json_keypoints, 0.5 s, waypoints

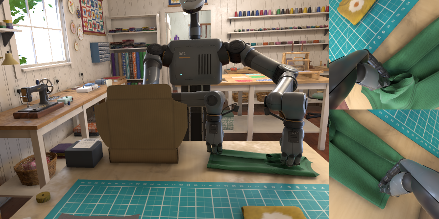R 487 96 32, -49 10 -86, 85 -16 -50, 0, tips 15 46 123, 24 53 125, 6 51 126, -13 49 121. L 602 325 42, -49 9 -87, -85 16 49, 0, tips 16 -38 125, 24 -51 125, 6 -50 125, -13 -49 121. Base. Camera 1509 7 470, -96 -13 -24, -12 99 -4
{"right": {"points": [546.7, 83.6, 135.6, 478.9, 97.1, 37.0, 495.9, 93.9, 26.9], "thumb": [15.5, 45.9, 123.3], "index": [24.0, 52.9, 125.1], "middle": [5.6, 51.4, 126.1], "ring": [-12.7, 48.8, 121.0]}, "left": {"points": [660.7, 314.9, 146.4, 593.7, 326.8, 47.0, 610.8, 323.6, 37.1], "thumb": [15.9, -37.8, 124.7], "index": [23.8, -51.2, 125.1], "middle": [5.6, -50.1, 125.5], "ring": [-12.7, -48.9, 120.7]}, "base": [0.0, 0.0, 0.000]}

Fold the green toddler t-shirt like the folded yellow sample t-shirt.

{"right": {"points": [545.9, 83.6, 135.7, 463.7, 99.8, 45.6, 509.5, 91.4, 18.4], "thumb": [17.1, 21.2, 123.4], "index": [26.2, 70.8, 124.9], "middle": [5.6, 72.0, 124.9], "ring": [-14.5, 72.4, 120.5]}, "left": {"points": [660.1, 315.0, 146.8, 577.8, 329.9, 56.1, 626.7, 320.8, 28.2], "thumb": [17.0, -20.4, 123.6], "index": [26.4, -72.7, 125.1], "middle": [5.6, -73.6, 124.7], "ring": [-14.4, -73.0, 120.6]}, "base": [0.1, 0.0, 0.000]}
